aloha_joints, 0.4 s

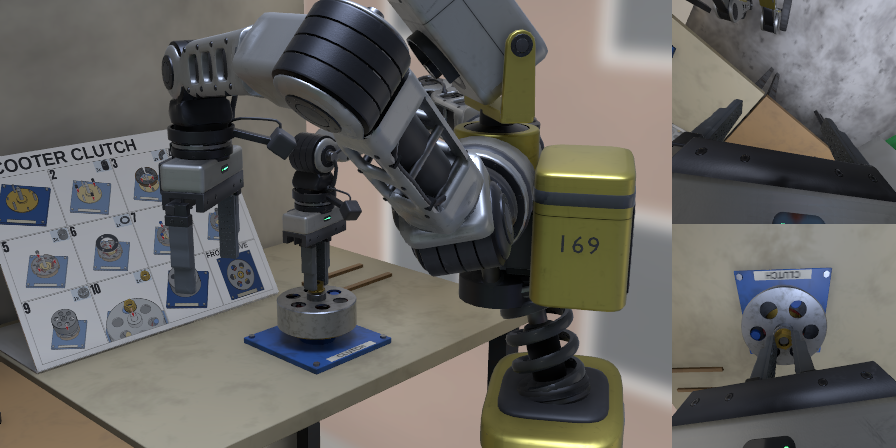R joints 96 63 -104 127 -92 82 -97, 344 -230 111, 0 0 -100, 32 95 0, 21. L joints -14 129 34 124 -50 82 -133, 319 248 296, 0 0 -100, 0 100 0, 110. Torso joints 436. Base. Camera -76 1138 618, 26 -92 -28, -96 -27 -1
[-0.240, 2.245, 0.597, 2.159, -0.878, 1.424, -2.319, 1.00, 1.677, 1.097, -1.807, 2.221, -1.614, 1.430, -1.695, 0.19, 0.436, 0.000, 0.000, 0.000]

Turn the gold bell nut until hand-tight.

[-0.230, 2.249, 0.605, 2.145, -0.862, 1.443, -2.326, 1.00, 1.726, 1.099, -1.835, 2.226, -1.589, 1.426, -0.831, 0.00, 0.429, 0.000, 0.000, 0.000]
